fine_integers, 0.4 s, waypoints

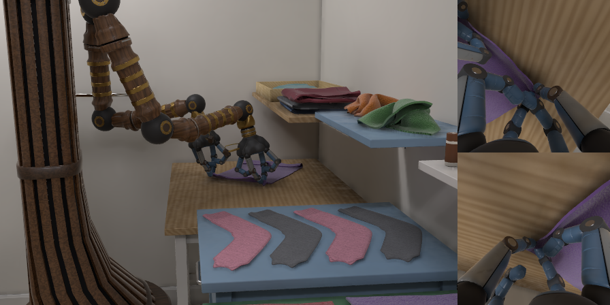R 669 -59 762, 22 -16 -96, 69 72 3, 3, tips 0 -7 177, 34 0 132, -1 15 180, -34 0 133. L 498 82 778, 19 -7 -98, -65 -76 -7, 3, tips 0 13 183, 35 0 132, -1 -9 178, 20 0 144. Camera 46 -1943 1282, 25 95 -20, 97 -26 -1
66906,-5874,76237,10813,26648,-1014,251,0,-697,17675,3404,15,13217,-50,1514,18018,-3406,-22,13267,49819,8220,77802,29268,-10859,3242,253,0,1264,18265,3477,-39,13191,-67,-949,17777,1968,27,14363

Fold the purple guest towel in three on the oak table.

64828,-7043,77455,11710,26715,-792,0,0,-291,17447,3441,18,13221,31,578,17553,-3441,-23,13277,48540,7898,78323,28858,-11711,3047,0,0,807,18050,3403,-41,13243,20,-566,17586,2062,26,14255
